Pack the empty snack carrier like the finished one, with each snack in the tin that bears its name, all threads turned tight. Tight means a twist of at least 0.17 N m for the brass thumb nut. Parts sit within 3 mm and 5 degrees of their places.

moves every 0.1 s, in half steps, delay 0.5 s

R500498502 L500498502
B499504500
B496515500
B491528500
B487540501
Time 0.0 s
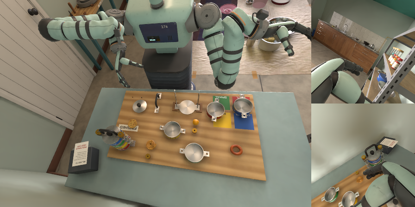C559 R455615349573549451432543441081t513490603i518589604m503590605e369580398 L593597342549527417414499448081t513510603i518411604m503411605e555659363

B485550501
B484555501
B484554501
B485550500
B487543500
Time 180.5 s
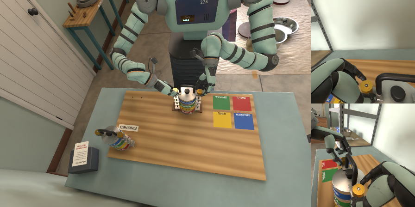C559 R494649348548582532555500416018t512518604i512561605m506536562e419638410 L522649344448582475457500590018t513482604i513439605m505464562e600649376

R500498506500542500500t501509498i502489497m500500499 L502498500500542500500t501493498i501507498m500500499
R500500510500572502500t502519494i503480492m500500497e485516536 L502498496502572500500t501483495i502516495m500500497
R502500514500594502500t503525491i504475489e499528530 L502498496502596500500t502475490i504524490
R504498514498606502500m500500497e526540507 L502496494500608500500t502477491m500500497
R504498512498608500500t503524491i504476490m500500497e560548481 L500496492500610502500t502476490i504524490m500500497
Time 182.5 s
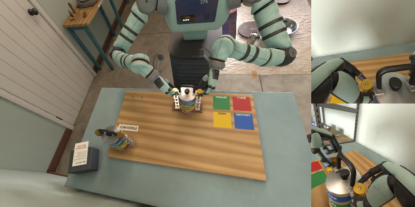C559 R494649348552583522537501407015t512520604i517558605m506536559e417639415 L522649344444582487476499597014t512478604i513440605m505464559e613642375

R500498504500534500500t502522492i503479492 L504496498500534500500t502480493i503520493m500500497
R500498506500562502500t502523491i503477491m500500497e485512532 L504498496502560500500t503477491i504522492
R500498510500588502500t503523491m500500497 L504500496502588500500i503523491m500500497
R502500512500602500500t503524491i504477491e512532516 L502500494500606500500
R504500512500608500500t504524491m500500497e546548489 L500498492500612500500m500500497
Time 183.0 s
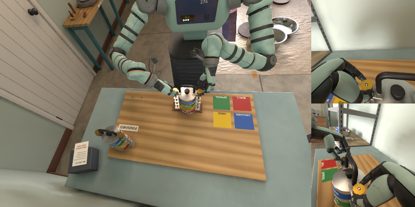C559 R494649348549582530552500415011t513523604i513556605m505536562e419637410 L522649344447582477460500592008t513474604i513443604m505464559e600651378

R504498508498604500500t504522491e575552467 L498496490500604502500e514458484
R506496506498592500500t505518494e607564464 L498496490500590504500t501481493i503520493e480480476
R506494504498558500500t503507498i497490496m500500501 L498494494500558504500t500491497i501508498m500500501e476492480
R504494502498518502500t501499501i497500500e538522495 L500494500500518504500t500499500i500499500
R498498500500462502500t501498501i498501500e466490519 L500498506500464500500t500501500i500499500
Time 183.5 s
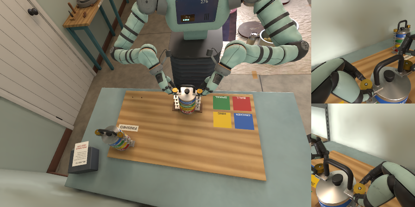C559 R494649349555583490481501402007t511526603i516555605m505536557e417642417 L522650344448583520533499594007t514473604i512444604m505464555e621637375

R496500500502412502500t502498500i500502500 L502500512500414498500t500501500i500498500e528510523
R496498496500388502500t501498500i500502500 L502498514500392498500t500501499i500497500e504530520
R494496492500384500500i500502500e436444513 L500496512498386500500t500502500e460546505
R496494490500392498500t500498500e474458487 L498496510498390502500i500499500
R500492490500400496500e503466460 L498496508498396502500t500501500
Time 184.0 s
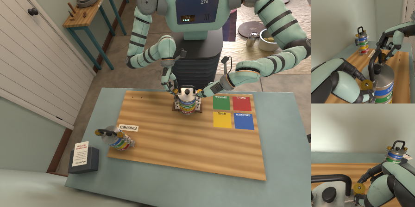C559 R494649348544582464436501423009t509526603i518557606m505536557e436654412 L523649343462582543574500567010t514476604i512443604m505464555e620631371

R502492492500420496500t501496500i498500499m500500502 L498494506498420500500t500504500m500500503
R502492498498460496500t502496501i497500500m500500504 L498492504498462498500t499504500i500501500m500500505
Rt502496501 L500496504498490498500i500500501m500500505
Ri498501500 Lm500500504
R502496502500500500500i498501499m500500502 L502498504500500498500
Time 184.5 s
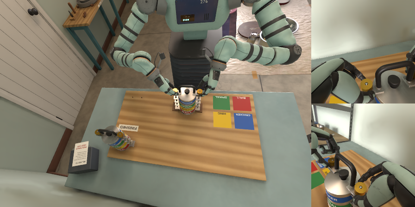C559 R494650348553583518531501405013t510523604i518560606m505537557e418641416 L522650344443582491483499599013t514478604i512439605m505464555e616640374

Lt500501501
Ri499501500 Lm500499501
hold
R502498502 Le494508506
R502498500t501505500i500496500 Lt500494500i500506500
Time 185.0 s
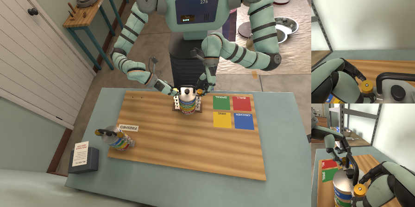C559 R494649348548582531555500416018t512518604i514560606m505536561e420638410 L522649344447581475458500591017t513481604i512439606m505464561e601647375

Le494512510
R500498502500502500500t500505500i499495500 L500498502500502500500t500498500i500502500e494516512
Rt500501500i499495500 L500498502t500493498i501508498e496512510
R500498504500510500500t500505499i500496499 L502498502500510500500t501487496i502514496m500500497e514498502
R500498504500526502500t501513496i502489496m500500498 L502496500500526500500t501490497i502511497
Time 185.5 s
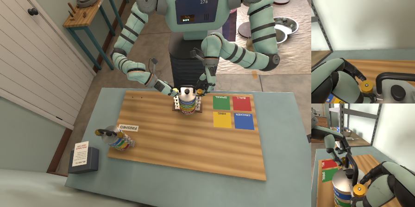C559 R494649348548582531555500417019t512518605i513561605m505536562e420638410 L522649344448582476458500591018t513482605i512439606m506463562e601648375

R500498506500550502500t502519494i503483494m500500497 L504498498500548500500i502511497
R502498510500576502500e487518534 L504498496502578500500m500500497
R502500512500596500500t502520493i502482493m500500497e505532526 L502498494502600500500t500488496i502513496
R504500512500608500500t503521492i503479492m500500497e532542503 L500498494500610502500t500485496i502516495m500500497
R504498510498608500500t504523491i504476491e566550477 L500496492500606504500t500482494i502519493m500500497
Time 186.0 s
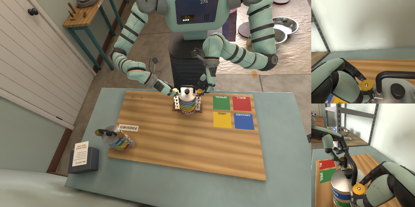C559 R494649348550582528549500413011t513523604i513556605m505536562e419638411 L522649344447582479464500593009t513476604i513444605m506463560e601651378

R506498508498598500500t504523491i504476490m500500497 L498494490500596504500t501480493i503521492e492468476
R504496506498572500500t502513496i502486496m500500499 L498494494500572504500t500489497i502512497m500500499
R502496504498534502500t500502500i501499500m500500501 L498494498500534502500t500499499i501500500m500500502
R500498502500486502500t500499500i501501500e494500508 L500496502500486500500t500501500i501498500m500500502
R498500500502432502500i501502500e427466529 L504498510500432498500t499501500i500498500e528508521
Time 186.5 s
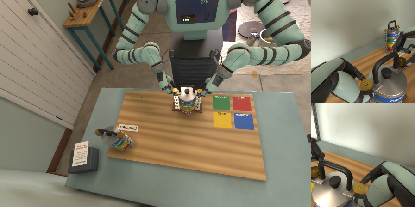C559 R494649349554583483469501405008t512526603i514555605m505536557e420644417 L522650344450583526545499589009t514475604i513445605m506463556e622635375

R498500496502396500500t500499500i501502500 L504498514500398498500t500501500i500498500e516524524
R496496494502384500500t500498500i501502500 L500498514500388500500t500502500i500498500e478542510
R494492490500388498500e458448497 L498498510500388502500i500498500e436552495
R496492488500396496500e493464472 L498496506498394502500e400556488
R500492490500408496500t501502500i499499500m500500505e515474454 L498494508498408500500t499498500i500502500m500500506
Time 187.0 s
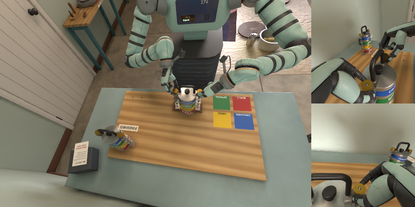C559 R494650348547582468444500417011t512523604i513557605m505536557e433653413 L523650343458582539568499574012t514478604i513443605m506463556e621631372

R504492496498446496500t501500500i499497500e517486466 L498494506498444498500t499496500i500504500e410550508
Ri499497500 Li500505500e460528513
Ri499496500 Lt499500500i500501500e488514510
R502496504500504500500t501502500i500499500 L502498504500504498500t501493498i501506498m500500499e498510508
R500498504500518500500t501511497i501490497m500500499 L502498502500520500500t501484495i502516495m500500497e520504508
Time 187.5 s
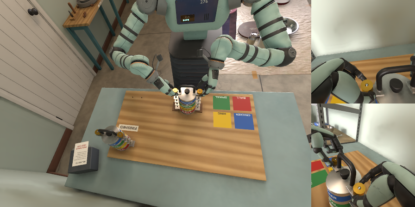C559 R494650348551583524541501409014t512521604i514559605m505536557e418639414 L522649344444581485473499596015t514479604i513440605m506463557e612642374

R500500504500538500500t502521493i503481493m500500497 L502498498500540500500t503475490i504524490e552486503
R500500508500566502500t503526490i504476490 L504500496500566500500t502477491m500500497
R500500512500592502500m500500497e495520530 L502498496500592500500t502476491i500524490m500500497
R502500512500604500500t502524491m500500497e522540514 L504496492500608500500t503478491
R504498510500610500500e552548485 L504496488498610500500t505479492m500500497
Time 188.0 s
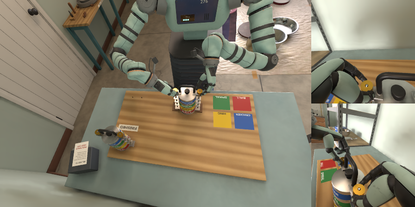C559 R494649348549582529551500414012t513522604i513556605m505536562e419637410 L522649344447582478461500592010t513476604i513444605m506463562e600650377

R506498508500604500500m500500497e581552464 L502496486498600502500t506480492i494521490e508462480
R506498506498586500500t501518494i503483494e597556464 L502494488500584504500t505484494i495520490e477480474
R504496504498550502500t501506498i501494498m500500501 L500494492500550504500t500493498i499506498m500500501e480492482
R502498502500508502500t501500500i500501500 L502496498500508502500t497499499i503500500
R500500500502452502500t500499500i500501500e448480523 L504498506500452498500t496499499i502499501
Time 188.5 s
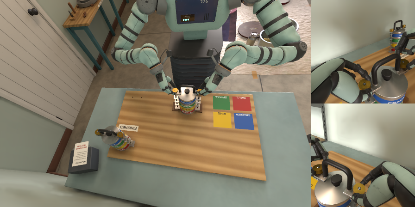C559 R494649349556583493488500401008t513525604i513555604m505536558e418643417 L522650345446583517528499596003t511471603i523448605m506463558e621639376

R496500498502406502500t500498500i500502500 L504498512500408498500i502498501e527516525
R496498496500386500500t500498500 L502498514500392500500t498500499i502498500e496538520
R496494492500384498500t500497500i500502500e444446509 L500498510500386502500t499505500i499496500m500500502e452550503
R496492488500392496500e480458480 L500496506500390502500i498496499e414554494
R500492488500400496500t500497500m500500501e509468458 L500496506498398500500i496497500
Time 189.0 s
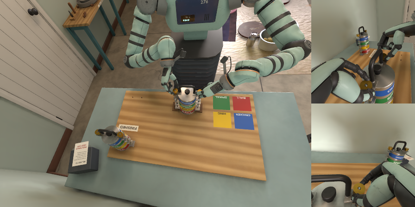C559 R494649348545582465438500421010t513524604i513557605m505536557e434652411 L522650343461582541572500569008t515475604i521447604m506463557e620633372

R502490492498428496500t500497500m500500503e519480458 L498494508498428500500t501503501i496498500m500500502
R502492500498468496500i500501500m500500503 L498494506498468498500i495499501m500500503
Lt501502501i495499500
Rm500500502
Li497500499m500500501
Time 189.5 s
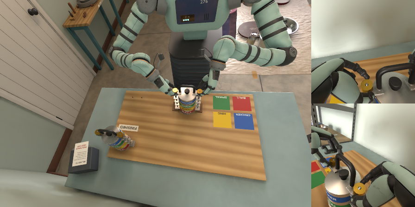C559 R494650348554583516526502403014t513521604i513559605m505536557e417639415 L522649344443582494489499599013t512478603i522442605m506463558e614643375

Li498500500
Ri500501501
Le498506504
Rt499502500i500498500m500500501 Lt500496500i499503500e496512508
R502498504t499504501i500494500 Lt500494500i500505500e496512510
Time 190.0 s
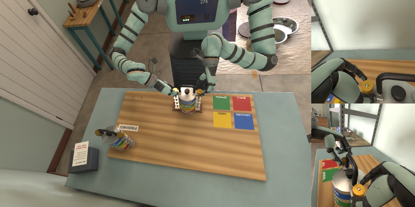C559 R494649348548582532555500417018t513518604i513560605m505536561e419637410 L522649344448582475457500590018t512482605i515439605m506463561e600650377

R502498502500502502500 L502498502498502500500i500505500e498510510
Rt500503500i500495500 Lt500496499i500504499e498510508
R500496502500506500500t500501500i500498500 L500498502500506500500t501488497i502513497m500500499
R500496504500522500500t501511497i501489497m500501499 L502496500500520500500t502479492i503521492m500500497
R500498506500540500500t502521493i503480492m500500497 L502498500500540500500t502475490i504525489
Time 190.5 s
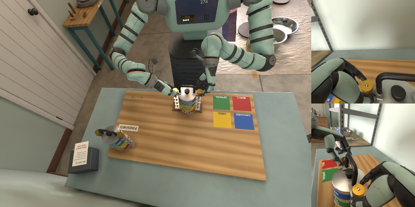C559 R494649348548582532555500417017t513519604i513560605m505536562e419637410 L522649344448582476457500590016t513481605i513440605m506463562e599651378

R500500510500568502500t503525491i504476490e485514536 L502498498502570500500i504524490m500500497e596446490
R502500512500592502500t503523492i504479491m500500497e497526532 L502498496502596500500t502477491m500500497
R504500512498606500500t504524492i504477491m500500497e522538510 L502498494500608500500
R504498512498610500500t505524491i502476489e556550481 L500498492500610502500t503479492i501523490m500500497
R504498508498602500500t506523491i503477490m500500497e583556462 L498496490500600504500t504480493i501522491e502464478
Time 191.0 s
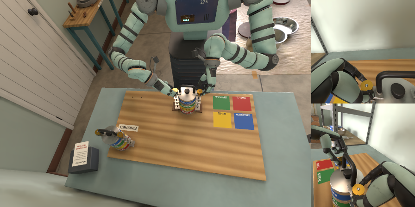C559 R494649348551582526544501410011t512522604i513554605m505536562e418637411 L522649344446582482469500595008t513475604i513445605m506463560e602651378

R506496506498584500500t504516495i503484494m500500499e607566470 L496494490500580504500t502486496i499516495e475482474
R504494506498546500500t501505499i501495499m500500501 L496492498500544504500t500496499i497506498m500500501e478492482
R502496504500502502500t500499500i500501500e516514502 L498494504500502502500t499500500i498499500
R498500502502446502500t500499500e444478523 L500498508500448498500t500500499i500498500
R496500498502404502500t501498500i500501500 L504500512500406498500t500500499i500498500e523520526
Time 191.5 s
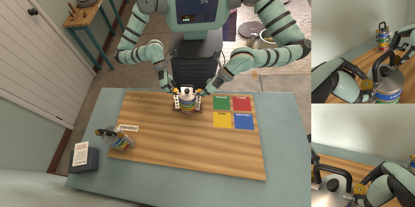C559 R494649349551582476456501410008t511524604i513554605m505536557e421645415 L523650344454583533557499582007t513474604i519445605m506463556e622635375

R496498494500386500500t500497500i500501500 L502498514498390500500t500501500i500497500e490542520
R496496492500384498500t500495500i500502500 L500496512498386500500t500503500i500497500e448550503
R496492490500394496500t500496500i500502499e482458478 L498496508500390502500e410556494
R500492490500402496500t502500501i500499500m500500505e513472456 L498496506498400502500t501500501i499499500m499500506e378566500
R504494494498432496500t502505501i500496500e519482460 L498496506496432498500t501497501i496504500
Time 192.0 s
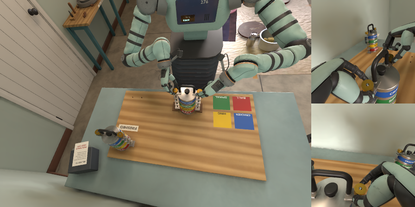C559 R494650349550583475455501411012t511523604i512557605m506536558e430652414 L523650343454582533557499582011t512477604i517443606m506463556e622633373

R502494498 Le448532513
Rt501502500i500499500 Li497505499
R502496504500502502500t501508498i501493498m500500499 L502498504500502500500t501496499i500504499e494512508
R502496504500514500500t501515495i502485495m500500497 L504496502500514500500t501490497i502510497m500500498
R502498504500532500500t502521493i503480493 L502496500500530500500t501484495i502515495m500500497
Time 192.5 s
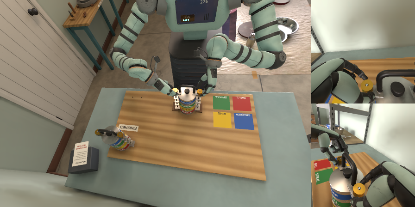C559 R494649348549582529550501413016t512519604i513559605m506536560e419639412 L522649344446581480464499593015t512479604i516439606m505463559e606647376

R500498506500558502500t503522492i504479492m500500497e485512532 L502498498500558498500t501482493i503519493
R500498510500584502500t503522492m500500497 L504500496502586498500t502478492i503522492m500500497
R504500512500602500500t503525490i503477490e510532520 L504498494502604500500t502477491i503523491
R506498512500610500500t504525490m500500497e546550493 L502498492500612502500i503524490m500500497
R506498508498606500500i500476489e575554471 L500498490500606504500t502479491i504522491e516460486
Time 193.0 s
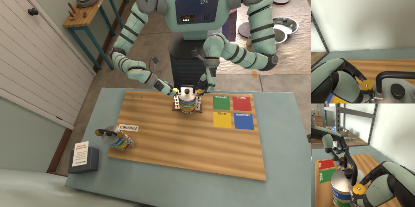C559 R494649348550582527548500412010t512523604i513555605m506536561e419638411 L522649344446582480465500594009t513475604i513444605m505463561e601651378

R506496506496594500500t506521492m500500498e599558462 L498496490500592504500t502481493i504520493e481478474
R506496504498560500500t503510498i499489497m499500500 L498494494500560504500t501491497i499510497
Rt499501499i504500500m500500501 L498494498500522502500t499500500i499500500m500500501
R500500502502470502500t499500499i505501500e470488515 L500496506500468498500t499501500i498499500
R498500500502418502500t499499499i503501500e413456536 L504498512500418498500t500501500i499498500e531510525
